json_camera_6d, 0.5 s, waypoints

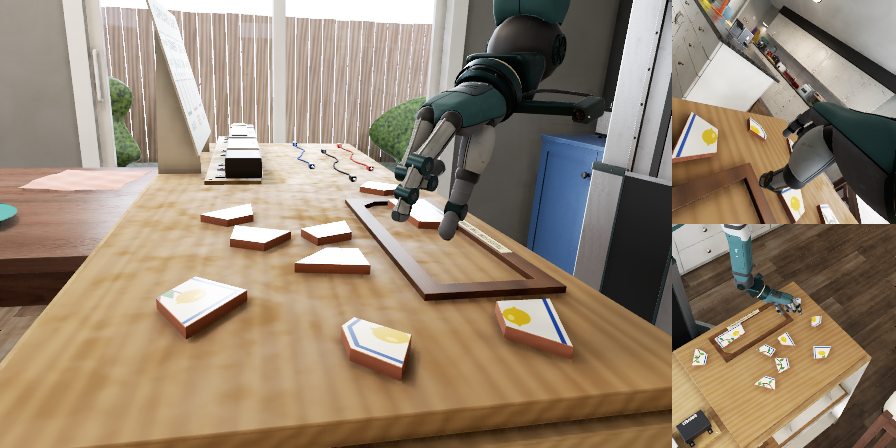R 80 -7 420, -30 95 0, -61 -20 -77, 45, tips 15 6 124, 15 88 126, 6 43 74. Camera 203, 3 -96 -29
{"arm": {"position": [0.080, -0.007, 0.420], "rotation": [0.730, 0.234, -0.643, -0.612, -0.196, -0.766], "gripper": 0.045, "thumb": [0.015, 0.006, 0.124], "index": [0.015, 0.088, 0.126], "middle": [0.006, 0.043, 0.074]}}

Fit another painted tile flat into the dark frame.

{"arm": {"position": [0.130, 0.024, 0.388], "rotation": [0.369, -0.347, -0.862, -0.929, -0.139, -0.342], "gripper": 0.045, "thumb": [0.015, 0.006, 0.124], "index": [0.015, 0.089, 0.126], "middle": [0.006, 0.043, 0.074]}}
